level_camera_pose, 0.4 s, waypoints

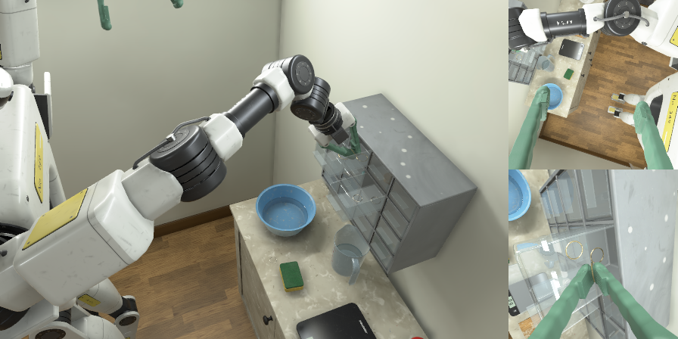R 255 702 744, 55 81 20, 76 -58 29, 1. L -208 320 715, 27 90 -34, -88 9 -47, 124. Camera 1248, 0 72 69, 100 0 0
R564676436555581520576442529001 L448580429527590466412509453124

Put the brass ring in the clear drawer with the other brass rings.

R565680436555581520576441529000
